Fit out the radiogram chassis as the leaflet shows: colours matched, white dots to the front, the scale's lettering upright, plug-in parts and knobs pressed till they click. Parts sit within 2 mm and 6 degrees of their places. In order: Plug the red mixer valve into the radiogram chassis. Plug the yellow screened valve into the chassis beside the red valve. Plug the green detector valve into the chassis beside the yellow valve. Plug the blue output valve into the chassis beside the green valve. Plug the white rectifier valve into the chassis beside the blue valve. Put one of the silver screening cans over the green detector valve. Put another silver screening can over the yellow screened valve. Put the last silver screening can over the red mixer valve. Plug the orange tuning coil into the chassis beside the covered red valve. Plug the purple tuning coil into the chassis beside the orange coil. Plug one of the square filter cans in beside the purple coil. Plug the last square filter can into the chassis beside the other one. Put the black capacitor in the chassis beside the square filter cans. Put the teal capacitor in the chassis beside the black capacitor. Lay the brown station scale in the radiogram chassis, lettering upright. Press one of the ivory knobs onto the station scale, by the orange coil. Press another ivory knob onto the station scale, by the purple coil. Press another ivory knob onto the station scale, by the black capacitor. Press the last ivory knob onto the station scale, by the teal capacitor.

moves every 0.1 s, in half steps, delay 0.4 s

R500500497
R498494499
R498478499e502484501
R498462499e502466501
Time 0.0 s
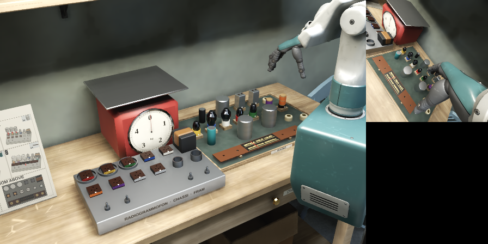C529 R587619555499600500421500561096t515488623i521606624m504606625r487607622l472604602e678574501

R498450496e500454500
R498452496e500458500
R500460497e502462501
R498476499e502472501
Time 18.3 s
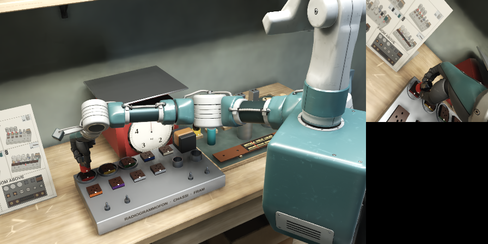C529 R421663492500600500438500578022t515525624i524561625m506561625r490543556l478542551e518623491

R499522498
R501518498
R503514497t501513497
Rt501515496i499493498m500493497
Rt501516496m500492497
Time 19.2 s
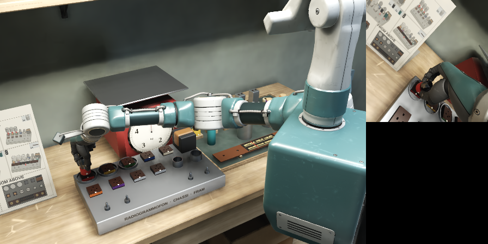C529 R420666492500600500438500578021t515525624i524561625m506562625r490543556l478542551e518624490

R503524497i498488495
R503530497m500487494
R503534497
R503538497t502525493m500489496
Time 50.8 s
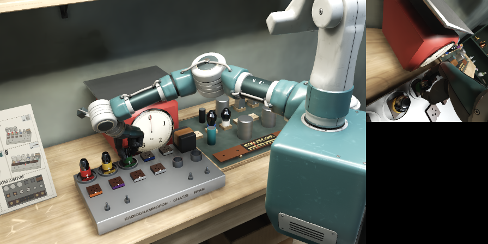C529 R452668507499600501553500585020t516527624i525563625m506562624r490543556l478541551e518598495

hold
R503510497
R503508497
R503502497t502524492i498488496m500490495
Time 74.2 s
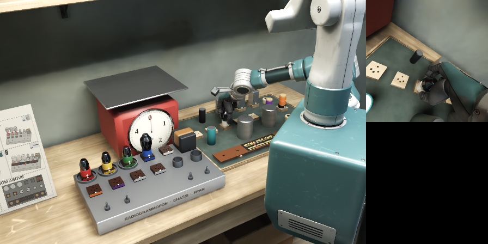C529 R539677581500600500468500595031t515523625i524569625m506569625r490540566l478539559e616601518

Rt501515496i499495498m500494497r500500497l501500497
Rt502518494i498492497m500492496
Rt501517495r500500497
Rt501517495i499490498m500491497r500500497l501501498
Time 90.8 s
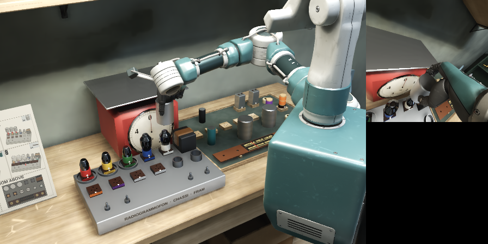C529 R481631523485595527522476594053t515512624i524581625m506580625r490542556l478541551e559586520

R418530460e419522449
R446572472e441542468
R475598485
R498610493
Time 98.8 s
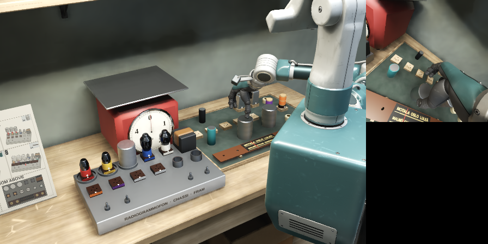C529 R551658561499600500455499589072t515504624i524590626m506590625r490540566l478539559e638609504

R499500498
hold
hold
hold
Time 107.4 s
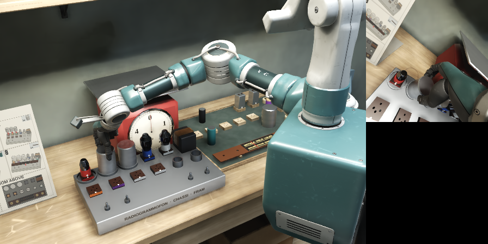C529 R436659500500600500453500588051t516512625i524578626m507579625r490543556l478542550e526591502

R501506496t500504500i500498500m500498500
Rt500499500i500501500m500501500
Rt500499500i500501500m500501500
Rt500498500i500502500m500502500
Rt500498500i500502500m500502500
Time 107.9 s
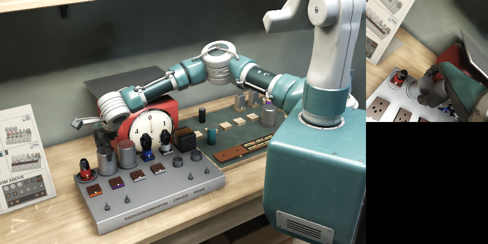C529 R436660500500600500453500588052t516512624i524578626m507579625r490543556l478542550e526592502

Rt500495500i500507500m500505500r500499501l500499501
Rt499497500i500505500r500499502l501497503
R501498498t499499500r500498506l500498504
Rr500499504l501498506
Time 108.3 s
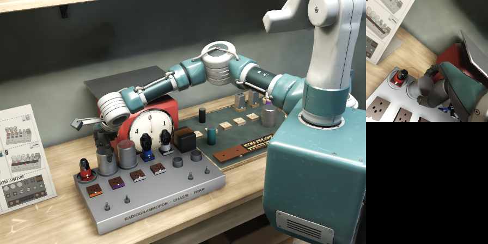C529 R436661500500600500453500588056t516510625i524581626m507581625r490543556l478542550e526592502

R501494498
R501468496r500498503l501500504
R507442492t500497500i500504500m500504500r500498503l500500502
R532438470t500496500m500505500r500499503l500500502e518462509
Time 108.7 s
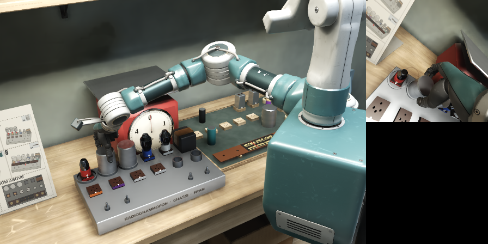C529 R436661500500600500453500588064t516507625i524586626m507585625r490541560l478540554e526592502

R561456447r500500502e529462517
R584478439e537470523
R597496447r500501501e545484530
R606506472r500501501e560490538
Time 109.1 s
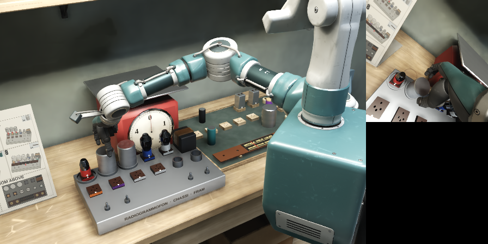C529 R437653499500600500453500588067t515506625i524588626m507587625r490539563l479539558e527589503

R611506499r500501501
R612506522
R611506534499500498500
R606506543e610506544
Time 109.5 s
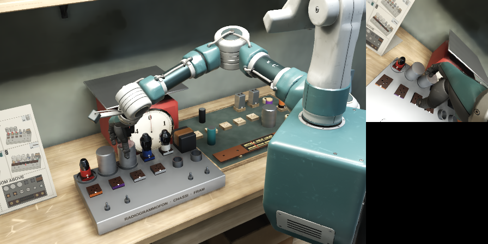C529 R454650488499600501453499588071t515503625i524590626m507590625r490540565l479539559e534583508

R603504547e616508538
R601504548e622512531
R602506550e627520522
R600504550e632526513
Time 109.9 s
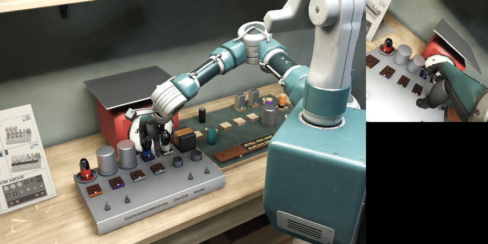C529 R476651494500600500453500588072t515503625i524590626m507590625r490540566l479539559e552583517

R600504550500500500500e641536503
R600504550e643538489
R600504550
R598502551
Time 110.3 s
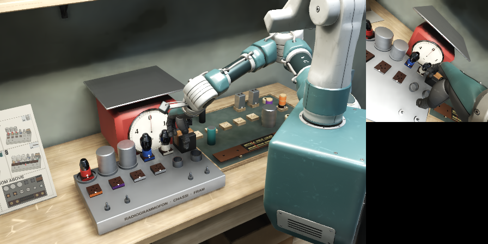C529 R497652505500600500453500588072t515503625i524590626m507590625r490540566l479539559e576585523

R599502554
R596504557
R593504560
R589504565
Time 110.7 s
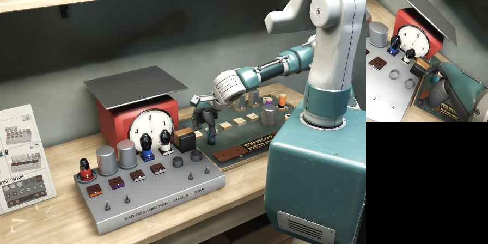C529 R517653516500600500452500588072t515503625i524590626m507590625r490540566l479539559e604593522

R588504571502500499500
R584506576
R581506580e550528444
R576504582e536526454
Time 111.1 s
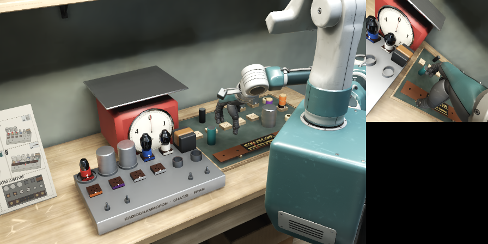C529 R537654528500600499452500588072t515503625i524590626m507590625r490540566l479539559e630606510

R572504588e522518469
R568504590e511510482
R564504594e501504496
R563506593e497500503
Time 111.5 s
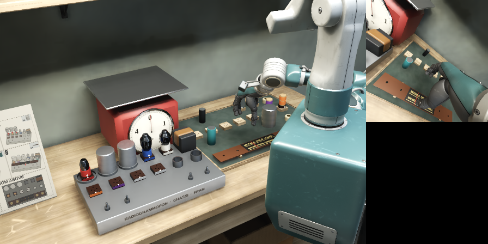C529 R554655544500600500452500588072t515503625i524590626m507590625r490540566l479539559e644613497

R563506593502500499500e493494510
R561504593e487494517
R558504588e484494520
R546512565501502498500e484496518
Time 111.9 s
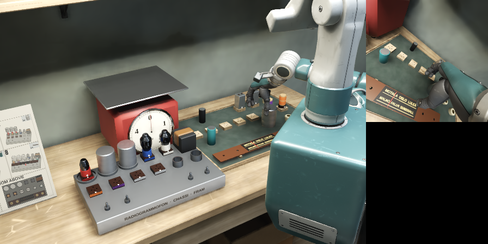C529 R568657563500600499452500588072t515503625i524590626m507590625r490540566l479539559e647616493

R528518539
R512514516
hold
hold
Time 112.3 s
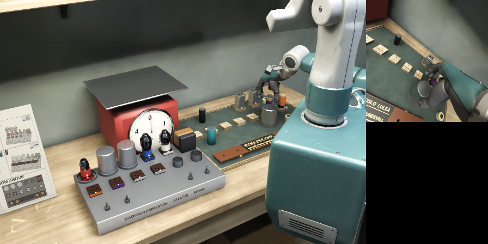C529 R580658582500600500452500588072t515503625i524590626m507590625r490540566l479539559e645615496

hold
hold
R499498498
R497498497
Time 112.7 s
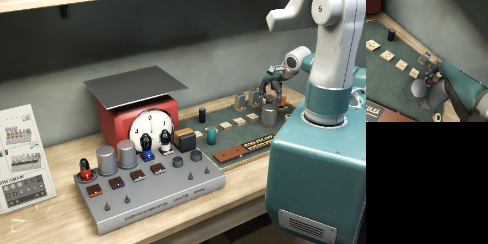C529 R583660585500600500452500588072t515503625i524590626m507590625r490540566l479539559e644614497

hold
hold
hold
hold
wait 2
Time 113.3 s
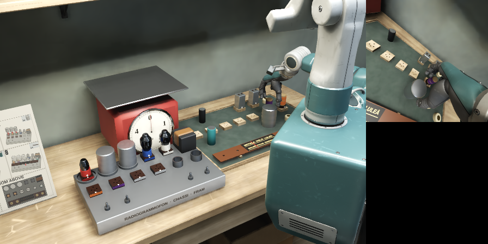C529 R582660585500600500452500588072t515503625i524590626m507590625r490540566l479539559e644614497

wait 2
R500516494
R498532491
R500540492500498500500
R499532496t500502500m500497500
R501528498t500504500i500497500m500495500
R499520498
R499512498t500504500m500495500
Rt499504500i500497500m500495500
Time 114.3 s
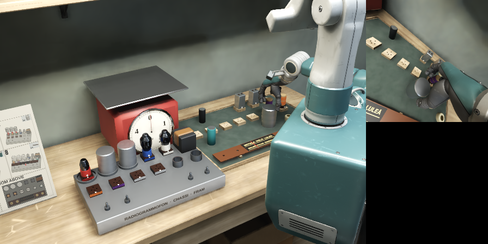C529 R582666584500600500452500588072t515503625i524590626m507590625r490540566l479539559e644614497

Rt499504500m500495500
Rt500504500i500497500m500495500
Rt500504500i500497500m500495500
Rt500499500i500496500m500499500
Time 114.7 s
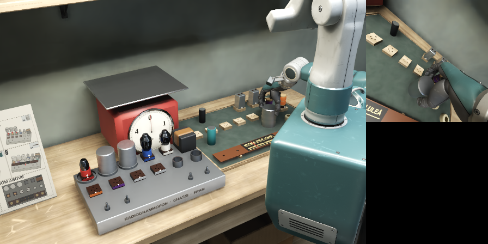C529 R582670585500600500452500588064t516507625i524587626m507585625r490540566l479539559e644614497

hold
Ri500496500
Ri500495500
Ri500494500
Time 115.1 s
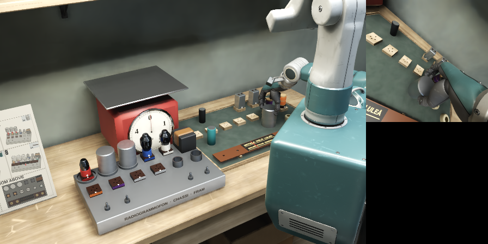C529 R582670585500600500452500588056t515511625i524584626m507580626r490540566l479539559e644614497

R499496496i500498500
R491484487t501506500i499498499m500497499
R481470474t501512499i499496499m500495499r500500497l500500498
R459464447t501515499i499494499m500493499l501500497e510510486
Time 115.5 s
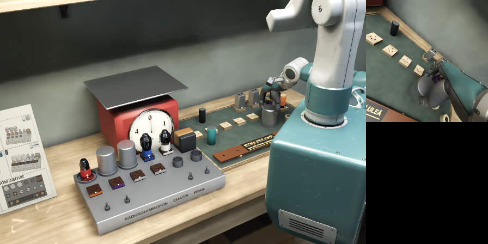C529 R582670585500600500452500588055t515509625i524579626m507580626r490540566l479539559e644614497

R441466423500498500500r500500497e510510486
R429468409499496502500t500514499i499492499m500492499r500500497l501501497e507508490
R427470406e503498497
R428470404500496500500r500500497l500500498e499496502
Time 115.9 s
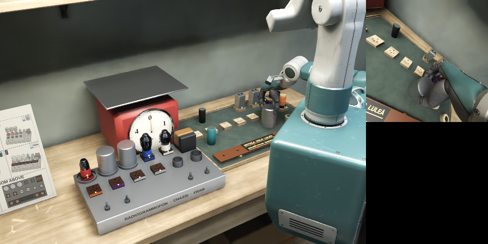C529 R580668583500600500452500588053t515510625i524577625m507579625r490540565l479539559e644614496

R428470404r500500497l500500498e493492510
R427470406e487494517
R427470408498496501500r499501498l500501498
R422470411
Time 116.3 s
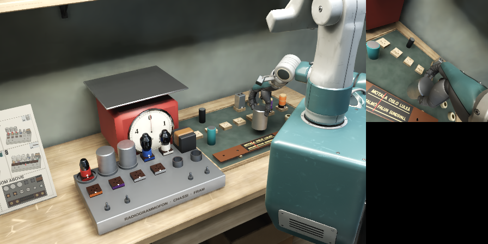C529 R568661566500600500450500587051t515511625i524576625m507578626r490540561l479540555e646616494

R419470414
R413470421500496500500i500493499r500501498l500501499
R409470426
R405470431498496499500
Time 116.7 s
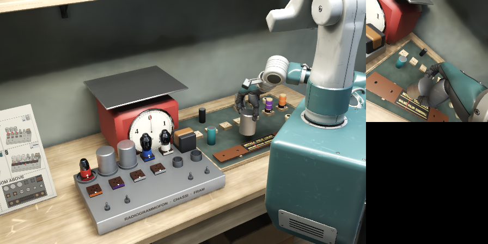C529 R553655547500600501449500586051t515511625i524576625m507578626r490540558l479540553e644614497

R402470436m499492498r500502499
R397470445500496500500
R393470452499496502500e381438543
R391470458e378438531
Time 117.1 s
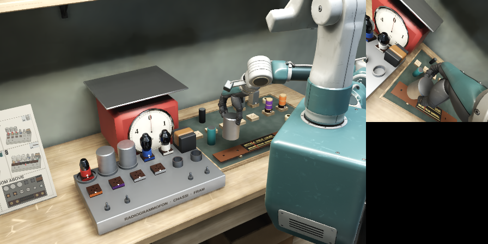C529 R536649531500600501447499585051t515511625i524576625m507578626r490542556l478541552e632606509

R392468462500498500500e380438519
R392470462500496500500
R390470464
R390470464499496502500
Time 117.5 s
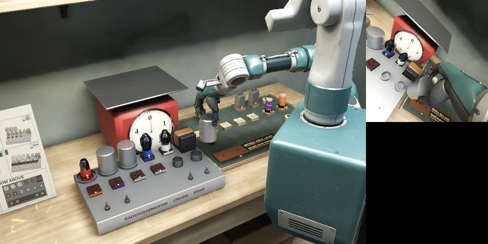C529 R514644520500600500445500583051t515511625i524576625m506578625r490543556l478541551e609594520

R390470464
R391470466500496500500e392470477
R390470464e392470469
R389470466502498501500e397474462
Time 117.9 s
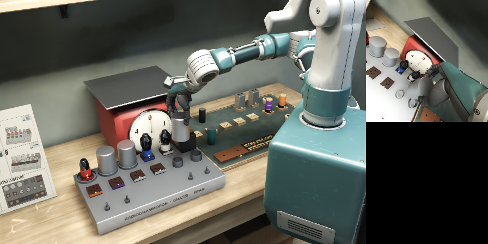C529 R492637513500600500443500582051t515511625i524576625m506578625r490543556l478541551e583582523

R390470464501498502500
R390470464501496502500
R392470464
R391470466502498501500
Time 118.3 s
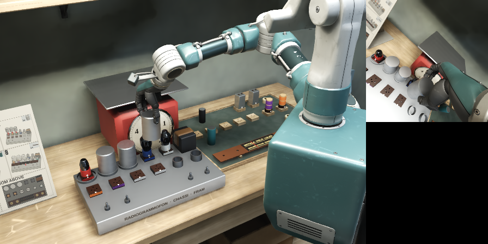C529 R469632506501600499442501581051t515511625i524576625m506578625r490543556l478541551e560575518

R389474466502498501500
R394494465501496502500e410514428
R403522468e417526428
R433564479e441542452
